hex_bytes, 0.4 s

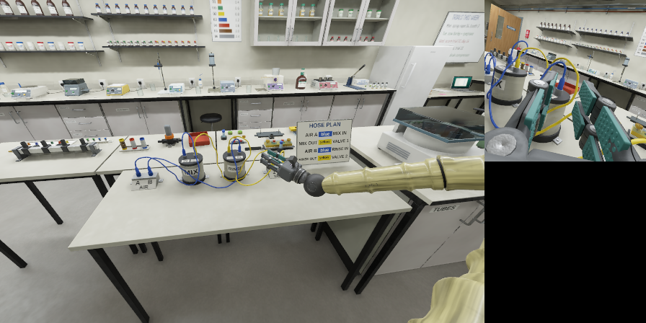R 112 414 697, -71 -11 70, 70 1 71, 32. Base. Head -20 32. Camera 600, 0 53 85, 100 0 0

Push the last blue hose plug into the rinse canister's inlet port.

9267F46E8812810816B72800800800800800
